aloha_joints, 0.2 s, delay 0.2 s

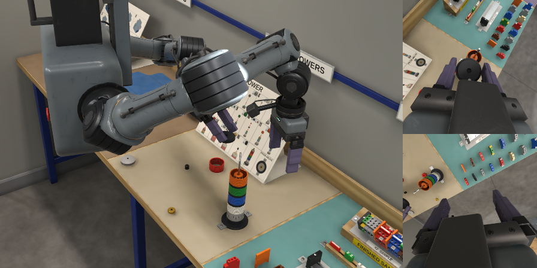R joints -34 137 45 112 -75 34 147, 446 -295 428, 0 0 -100, 0 -100 0, 94. L joints 60 32 -59 134 -83 -39 126, 406 0 310, 46 -50 -74, -74 -67 0, 55. Torso joints 518. Base. Camera -47 -1212 1160, 24 80 -55, 96 -28 3
[1.055, 0.554, -1.038, 2.342, -1.457, -0.672, 2.199, 0.58, -0.589, 2.384, 0.778, 1.952, -1.304, 0.597, 2.568, 1.00, 0.518, 0.000, 0.000, 0.000]

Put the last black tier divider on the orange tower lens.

[1.225, 0.440, -1.252, 2.187, -1.314, -0.699, 2.228, 0.52, -0.589, 2.382, 0.778, 1.953, -1.302, 0.596, 2.569, 1.00, 0.519, 0.000, 0.000, 0.000]
